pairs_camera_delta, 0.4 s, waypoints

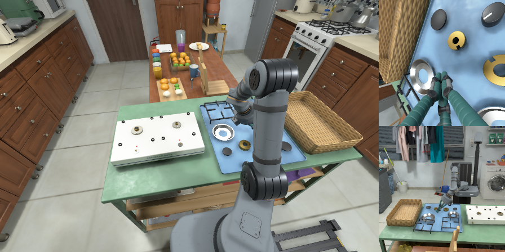R 349 7 850, 53 41 74, -8 89 -44, 2. Base. Head -10 47. Camera 668, 0 -68 -73

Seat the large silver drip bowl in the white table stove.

position x=-22 y=-46 z=+14 rotation rx=-0.2 ry=-1.2 rz=-1.1 grip=+14 | base forward=+0 left=+0 turn_left=+0.0
